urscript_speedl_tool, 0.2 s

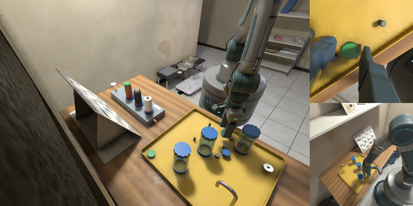R 292 531 464, 1 100 10, 18 -10 98, 43. Base. Camera 569, -3 64 77, 100 4 0

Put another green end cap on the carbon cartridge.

speedl(in_tool([0.000, -0.002, 0.017, 0.00, 0.00, 0.00]), a=5)
rq_move(133)
set_base([0.000, 0.000, 0.00])
